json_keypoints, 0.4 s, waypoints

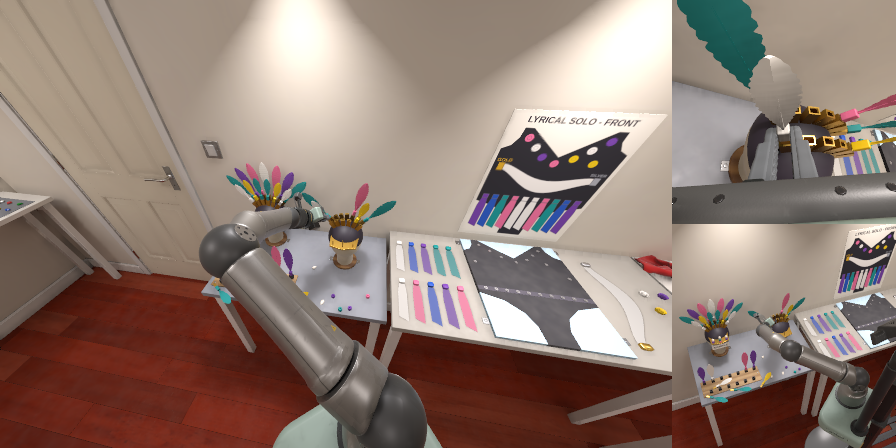R 692 -186 284, 35 -77 -53, -47 -64 61, 12. Base. Head -27 40. Camera 8 112 876, 68 -35 -64, -45 -89 0
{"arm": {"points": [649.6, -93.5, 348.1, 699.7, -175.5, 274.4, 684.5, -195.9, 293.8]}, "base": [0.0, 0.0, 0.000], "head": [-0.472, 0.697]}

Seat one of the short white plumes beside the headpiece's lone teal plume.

{"arm": {"points": [646.9, -98.4, 341.3, 694.5, -183.7, 270.9, 685.1, -196.6, 283.1]}, "base": [-0.1, -0.1, 0.000]}
